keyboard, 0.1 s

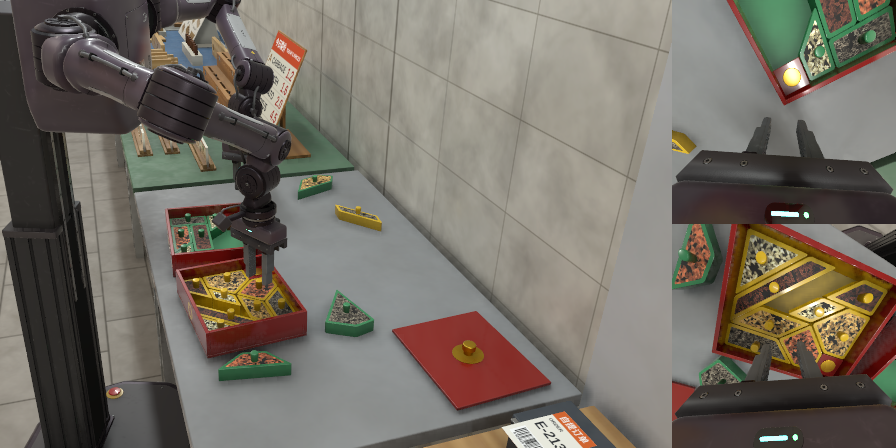R -127 699 1173, 0 100 0, -77 0 64, 35. L -203 698 1610, 0 100 0, -96 0 28, 36. Base. Camera 795, 2 44 90, 100 -4 0

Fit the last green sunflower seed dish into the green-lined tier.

R> d16 s1 q1 L> d16 r1 w19 q4
